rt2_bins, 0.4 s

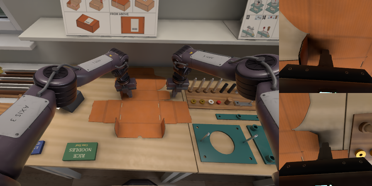R 618 -203 26, 0 0 -100, -1 -100 0, 0. L 622 55 15, 0 -21 -98, -1 -98 21, 0. Base. Head 0 51. Camera 131 -1 648, 63 0 -78, 0 -100 0

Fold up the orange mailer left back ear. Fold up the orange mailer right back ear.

0 128 133 117 128 128 128 254 128 128 128 128 128 128 255 128 128 128 128 128
